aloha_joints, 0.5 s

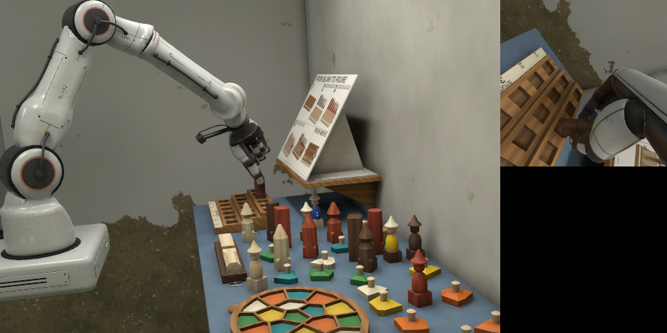R joints -28 22 104 47 32 -124, 610 378 105, 41 0 -91, -2 100 -1, 12, tips 22 42 176, 22 87 177, 9 64 88, -15 61 79, -31 59 72. Torso joints 461. Base. Camera 398 -1310 433, 11 98 -17, 99 -12 -8
[-0.483, 0.389, 1.809, 0.829, 0.564, -2.169, 0.09, 0.022, 0.042, 0.176, 0.022, 0.087, 0.177, 0.009, 0.064, 0.088, -0.015, 0.061, 0.079, -0.031, 0.059, 0.072, 0.461, 0.000, 0.000, 0.000]

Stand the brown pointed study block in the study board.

[-0.483, 0.389, 1.809, 0.828, 0.564, -2.169, 0.11, 0.022, 0.039, 0.176, 0.022, 0.090, 0.177, 0.009, 0.064, 0.089, -0.014, 0.061, 0.079, -0.030, 0.059, 0.073, 0.461, 0.000, 0.000, 0.000]
